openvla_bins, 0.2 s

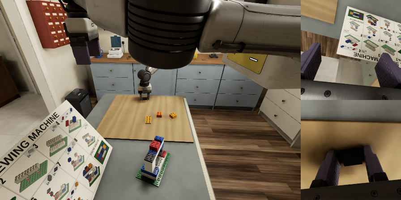R -43 -19 1083, 0 86 51, 99 -7 12, 44. L -191 -138 453, 0 87 50, 3 50 -86, 94. Base. Camera 549, 0 -87 -50

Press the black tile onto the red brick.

128 128 128 128 128 128 10 128 128 128 128 128 128 255 128 128 128
